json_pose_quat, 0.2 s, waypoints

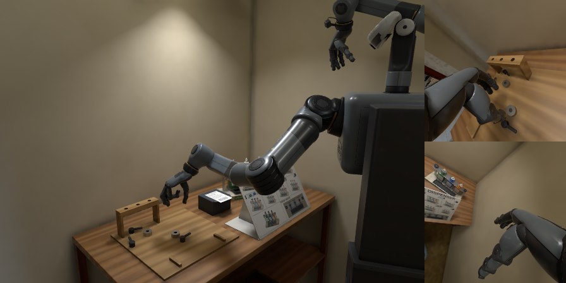R 386 117 691, -7 -39 -92, 89 39 -23, 96, tips 17 -13 122, 29 106 123, 6 107 125, -18 107 121. L 39 730 154, -1 -1 -100, 47 -89 0, 49, tips 16 -14 124, 27 -79 125, 6 -80 124, -13 -40 66. Base. Camera -967 268 653, 93 29 -23, 29 -96 -1
{"right": {"position": [0.386, 0.117, 0.691], "rotation": [0.078, 0.519, 0.830, -0.188], "gripper": 0.096, "thumb": [0.017, -0.013, 0.122], "index": [0.029, 0.106, 0.123], "middle": [0.006, 0.107, 0.125], "ring": [-0.018, 0.107, 0.121]}, "left": {"position": [0.039, 0.730, 0.154], "rotation": [0.003, 0.971, 0.240, -0.006], "gripper": 0.049, "thumb": [0.016, -0.014, 0.124], "index": [0.027, -0.079, 0.125], "middle": [0.006, -0.080, 0.124], "ring": [-0.013, -0.040, 0.066]}, "base": [0.000, 0.000, 0.000]}

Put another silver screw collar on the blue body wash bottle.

{"right": {"position": [0.387, 0.118, 0.691], "index": [0.029, 0.106, 0.124]}, "left": {"position": [0.019, 0.735, 0.111], "rotation": [0.003, 0.965, 0.261, -0.007], "thumb": [0.016, -0.015, 0.124], "index": [0.026, -0.079, 0.125], "middle": [0.006, -0.079, 0.124], "ring": [-0.013, -0.041, 0.066]}}
